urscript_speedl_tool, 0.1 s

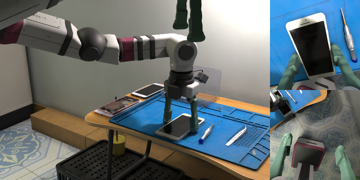R 95 139 683, 0 100 0, 12 0 -99, 100. L 115 452 926, 0 100 0, 78 0 -62, 72. Camera 851, -1 35 93, 100 3 0

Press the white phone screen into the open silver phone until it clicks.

speedl(in_tool([0.000, 0.000, 0.000, 0.00, 0.00, 0.00]), a=5) # right
rq_move(0) # right
speedl(in_tool([0.000, 0.000, 0.000, 0.00, 0.00, 0.00]), a=5) # left
rq_move(32) # left
